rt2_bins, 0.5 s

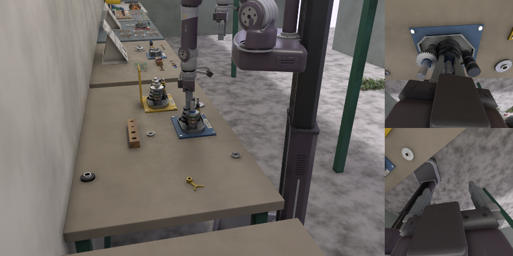R 239 -434 311, 0 0 -100, 0 -100 0, 94. L 327 29 103, 0 0 -100, 16 -99 0, 24. Base. Camera 61 1400 648, 17 -89 -43, -98 -18 -1

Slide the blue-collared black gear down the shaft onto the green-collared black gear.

0 128 128 128 128 128 128 0 128 129 128 128 128 127 150 128 128 128
